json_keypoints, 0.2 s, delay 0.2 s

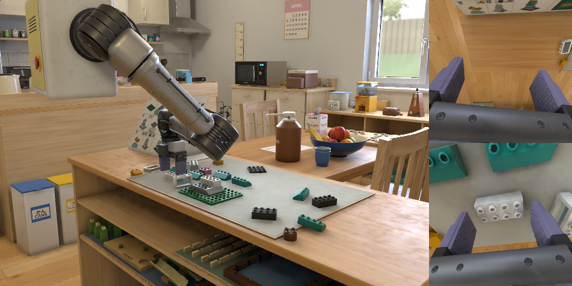R 321 40 45, 0 0 -100, 21 -98 0, 78. L 372 525 334, 0 0 -100, 0 -100 0, 94. Base. Camera -235 -1213 413, 49 85 -20, 87 -50 -1
{"right": {"points": [320.8, 39.8, 165.3, 310.6, 87.7, 45.2, 331.5, -8.5, 45.5]}, "left": {"points": [372.4, 525.3, 453.7, 372.4, 468.3, 333.7, 372.4, 582.3, 333.7]}, "base": [0.0, 0.0, 0.000]}

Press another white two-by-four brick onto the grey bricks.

{"right": {"points": [320.1, 38.9, 146.2, 312.6, 73.0, 26.1, 328.2, 4.4, 26.3]}, "left": {"points": [372.3, 525.3, 453.6, 372.3, 468.3, 333.6, 372.3, 582.3, 333.6]}, "base": [0.0, 0.1, 0.000]}
